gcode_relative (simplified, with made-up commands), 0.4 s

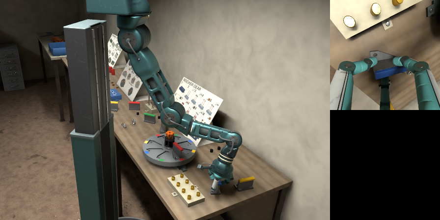R 460 -28 50, -10 34 -93, 28 91 31, 40, tips 0 -28 152, 25 14 153, -24 14 153. Base. Camera 414 -1087 878, -17 89 -42, 98 20 3

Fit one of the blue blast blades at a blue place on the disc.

G91 G1 X-1.4 Y-0.8 Z-8.6 A0.1 B-0.2 C-0.4 S40.2
